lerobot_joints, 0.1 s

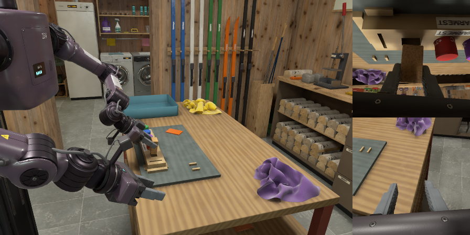R joints 7 94 -46 120 2 -3 -106, 484 -292 1034, 71 42 -57, 50 -86 -1, 45. L joints 46 37 -85 113 -37 -88 127, 467 102 962, 72 22 -66, -20 97 10, 34. Torso joints 857. Base. Camera 505 -786 1414, 6 93 -36, 100 -6 1
{"right_j1.pos": 6.6, "right_j2.pos": 94.2, "right_j3.pos": -45.8, "right_j4.pos": 120.5, "right_j5.pos": 1.6, "right_j6.pos": -2.9, "right_j7.pos": -105.9, "right_grip.pos": 41, "left_j1.pos": 46.3, "left_j2.pos": 37.2, "left_j3.pos": -85.2, "left_j4.pos": 113.5, "left_j5.pos": -37.1, "left_j6.pos": -88.3, "left_j7.pos": 126.7, "left_grip.pos": 31, "t1.pos": 857.4, "forward.pos": 0.0, "left.pos": 0.0, "turn_left.pos": 0.0}

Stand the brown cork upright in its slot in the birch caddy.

{"right_j1.pos": 6.6, "right_j2.pos": 94.2, "right_j3.pos": -45.8, "right_j4.pos": 120.4, "right_j5.pos": 1.6, "right_j6.pos": -2.9, "right_j7.pos": -105.9, "right_grip.pos": 41, "left_j1.pos": 44.9, "left_j2.pos": 37.1, "left_j3.pos": -83.4, "left_j4.pos": 113.2, "left_j5.pos": -37.4, "left_j6.pos": -88.1, "left_j7.pos": 125.5, "left_grip.pos": 0, "t1.pos": 857.3, "forward.pos": 0.0, "left.pos": 0.0, "turn_left.pos": 0.0}
